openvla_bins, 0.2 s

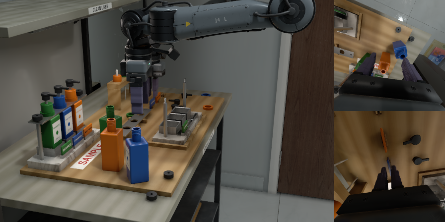R -57 -69 1681, 1 94 34, 96 9 -27, 15. L -70 -19 1136, 0 94 34, -12 34 -93, 72. Base. Camera 580, 0 -94 -34

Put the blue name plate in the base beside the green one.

128 128 128 128 128 128 40 128 128 128 128 128 128 197 128 128 128
